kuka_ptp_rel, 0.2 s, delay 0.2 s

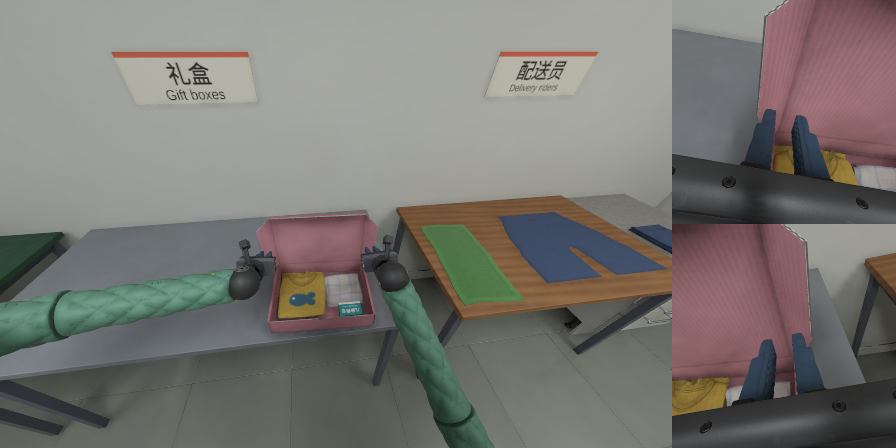R joints 1 12 -14 127 -5 -60 15, 715 -179 235, 92 6 -40, 8 -100 4, 18. L joints 59 56 -90 127 -6 -68 89, 722 200 233, 90 -6 -43, -7 -100 -2, 18. Torso joints 847. Base. Camera 146 -4 818, 78 -6 -62, -8 -100 0

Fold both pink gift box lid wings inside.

R: PTP_REL {A1 2.69, A2 4.16, A3 0.22, A4 -0.04, A5 9.33, A6 -3.85, A7 -3.18}
R: GRIP(25.0)
L: PTP_REL {A1 4.13, A2 2.12, A3 -1.95, A4 -0.05, A5 7.87, A6 5.73, A7 -5.94}
L: GRIP(24.9)
SET_torso({t1 1.6})
